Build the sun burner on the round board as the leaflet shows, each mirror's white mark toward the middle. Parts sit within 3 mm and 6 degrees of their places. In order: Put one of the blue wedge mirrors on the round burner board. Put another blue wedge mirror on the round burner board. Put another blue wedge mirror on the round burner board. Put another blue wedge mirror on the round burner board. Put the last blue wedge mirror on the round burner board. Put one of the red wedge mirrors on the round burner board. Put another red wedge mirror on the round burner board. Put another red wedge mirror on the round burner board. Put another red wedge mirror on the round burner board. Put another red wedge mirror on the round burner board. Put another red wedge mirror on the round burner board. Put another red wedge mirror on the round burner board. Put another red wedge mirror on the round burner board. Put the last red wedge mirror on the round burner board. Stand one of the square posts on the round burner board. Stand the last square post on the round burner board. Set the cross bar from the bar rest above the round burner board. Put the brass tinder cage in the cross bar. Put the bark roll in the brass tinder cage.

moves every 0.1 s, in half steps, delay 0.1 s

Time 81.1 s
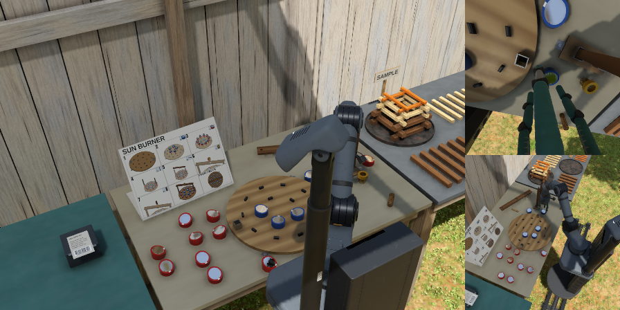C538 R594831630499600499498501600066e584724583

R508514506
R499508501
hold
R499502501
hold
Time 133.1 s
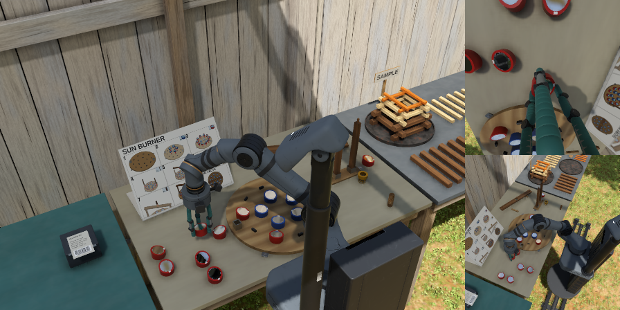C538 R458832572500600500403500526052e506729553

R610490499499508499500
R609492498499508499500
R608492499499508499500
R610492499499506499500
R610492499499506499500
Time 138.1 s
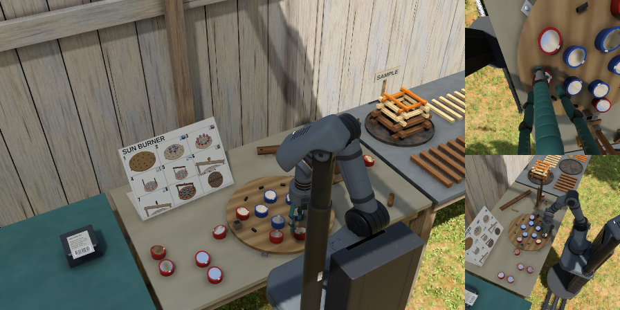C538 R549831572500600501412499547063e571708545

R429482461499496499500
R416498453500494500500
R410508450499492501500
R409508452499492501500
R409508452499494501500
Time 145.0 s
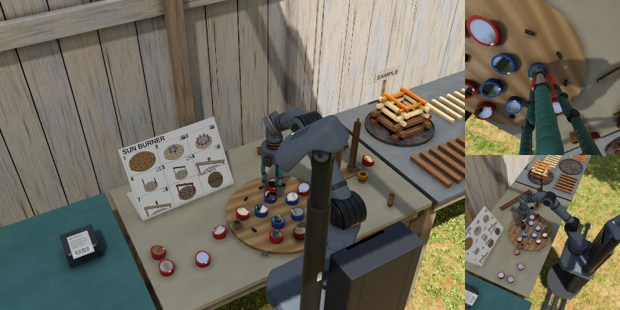C538 R529828628500600499447500585052e552728581

R539520566503516500500
R526528544
R512524524
R503516509
R497508500
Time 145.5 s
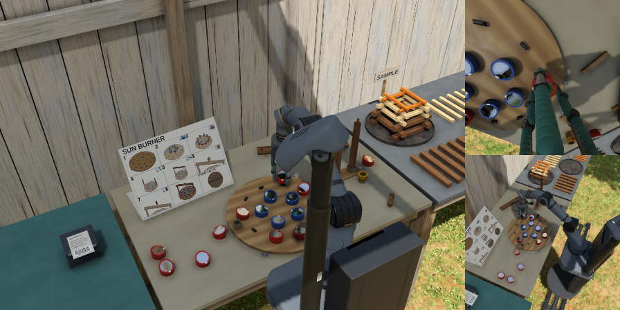C538 R538833643500600500457500590052e555738591

R499504499
hold
hold
hold
R501512499
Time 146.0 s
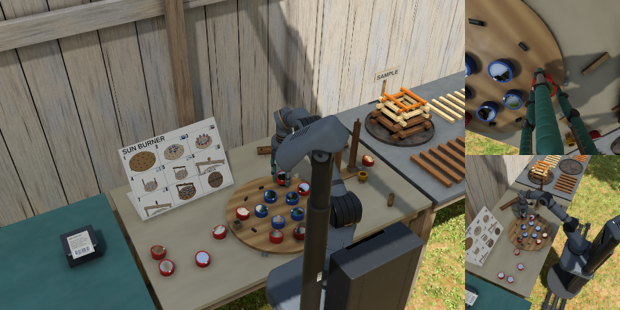C538 R538834643500600501457499590052e555738591

R503524497500498500500
R503524497
R501518499
R501514499
R500514500
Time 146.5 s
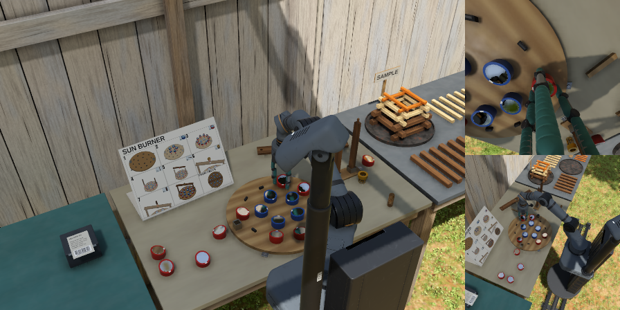C538 R538840643500600501456499590052e555740592

R500512500
R500508500
R500504500
hold
hold
R500500500
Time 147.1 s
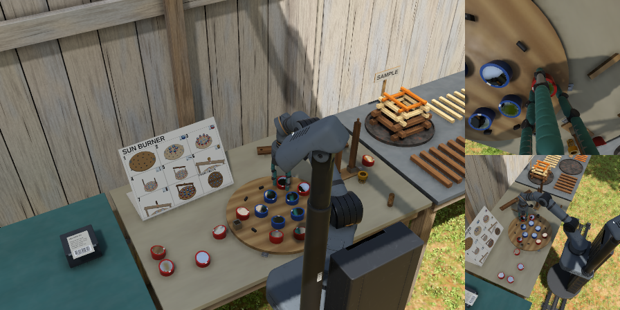C538 R538841643500600501456499590052e555741593

hold
hold
hold
R500500500500500500511
hold
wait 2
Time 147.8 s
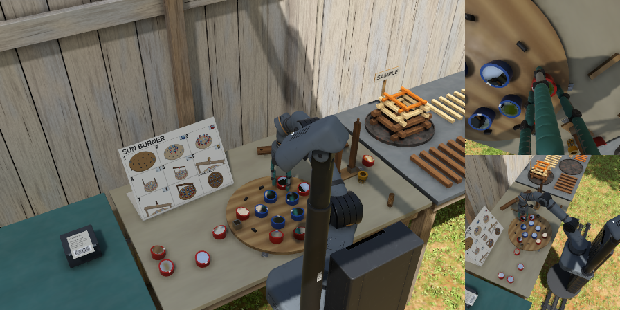C538 R538841643500600501456499590062e555741592

hold
hold
R500482500
R500458500
R499436499
R493428496
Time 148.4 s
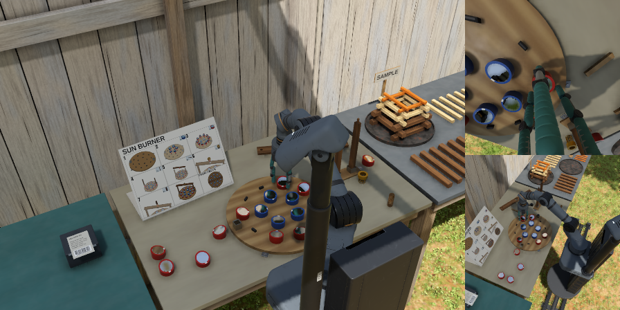C538 R538835643500600501456499590063e555739591

R475440483499498499500
R451460467499492499500
R430482451499486499500
R419496442499482499500
R415502441500480500500
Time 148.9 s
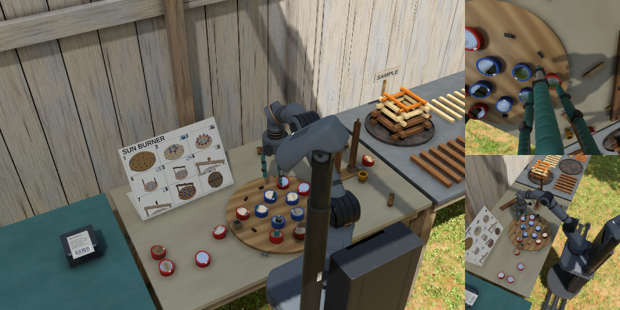C538 R527824635500600501450499586063e550730585

R415504441500480500500
R416506439497482500500
R415506438497484500500
R415506441500484500500
R413506439500482500500e452504471
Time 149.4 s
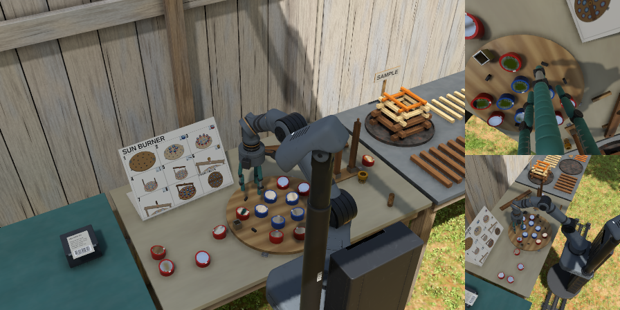C538 R504825618500600500436500576063e537727576

R413506439499482501500
R416506442499482501500
R415506441499482501500
R415506441500482500500
R415504438500482500500
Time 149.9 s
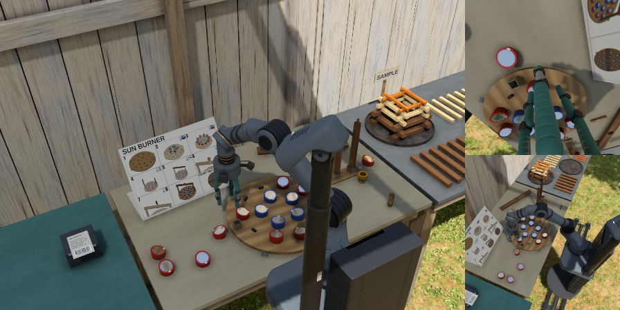C538 R480827602500600500424500564063e523728569

R415504441500484500500
R415506441499484501500
R416508442499482501503
R415506441500482500500
R415506441500482500500
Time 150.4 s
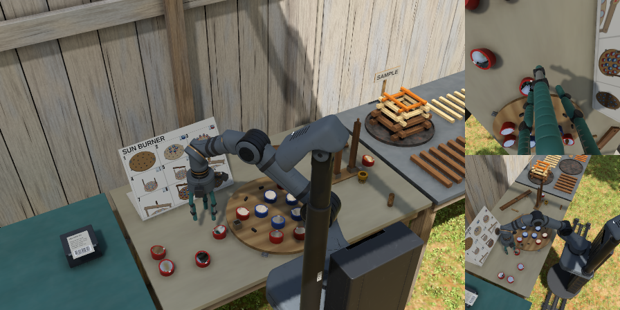C538 R457828585501600500414501551066e507731561

R413506439501482501500
R415506441500482503500
R415506441499484501500
R415506441500482500500e436538462
R415506441501478501500e438538459
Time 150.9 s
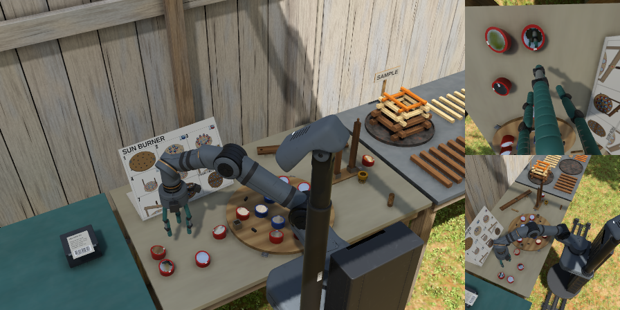C538 R434830569501600499407501537066e489738551

R420508444500478503500e438538462
R436512454500486500500
R451518467
R473518484
R492514497
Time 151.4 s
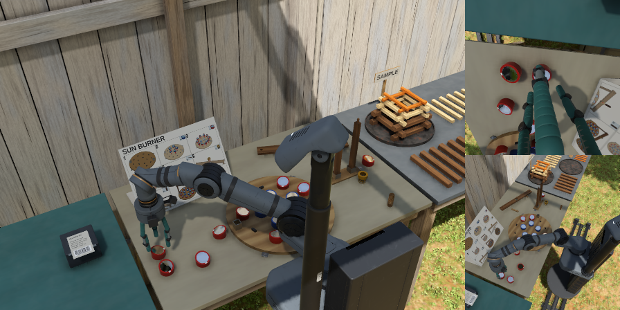C538 R417833556502600500403502524066e473748542

R500508503
R500504500500500503500
hold
R500500500
hold
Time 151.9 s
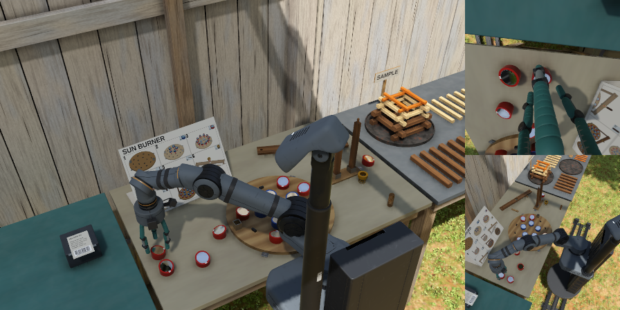C538 R417835556500600500403500524066e472750541

hold
R499514499
R500526497
R500536497
R501538499
R500532500
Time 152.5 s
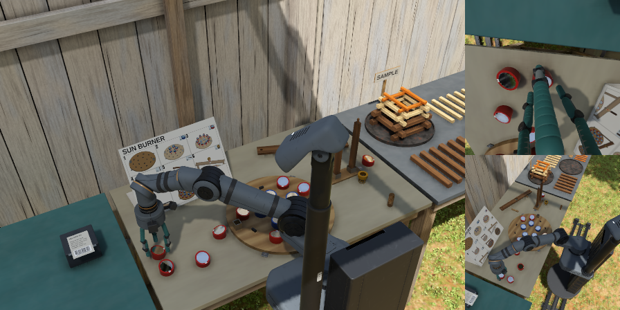C538 R417840556500600500403500524066e472752541

R500524500
R500514500
hold
hold
R499498499500500500480
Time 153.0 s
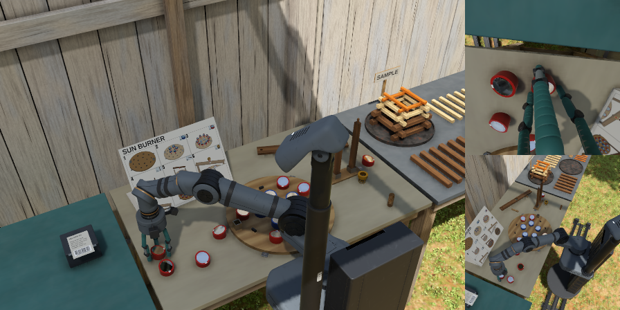C538 R417845556500600500403500524066e471755542

hold
R500500500
hold
hold
hold
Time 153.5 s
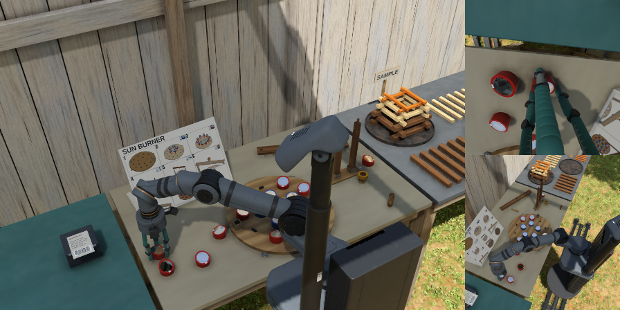C538 R417845556500600500403500524053e471755542

hold
R500500500500500500493
R500500500501500501504
hold
hold
hold
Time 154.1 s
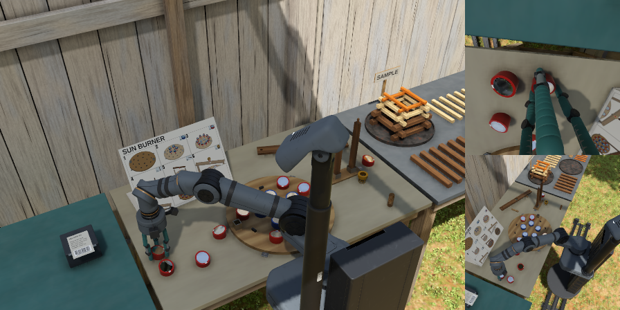C538 R417845555500600500403500524052e472755541

hold
R500480500
R500458500
R504440501
R513436504
R538446511499498499500
